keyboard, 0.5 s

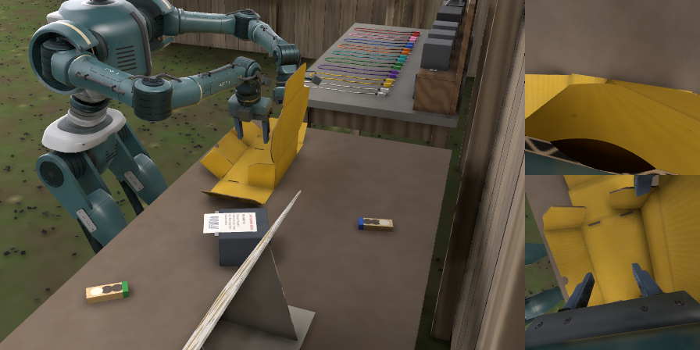R -20 651 1454, 9 98 19, 93 -2 -36, 68. L 90 659 1543, 8 96 -26, -35 -22 -91, 0. Base. Camera 747, 0 47 88, 100 -1 0

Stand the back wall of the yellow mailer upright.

R> a78 r17 s60 k10 j3 x5
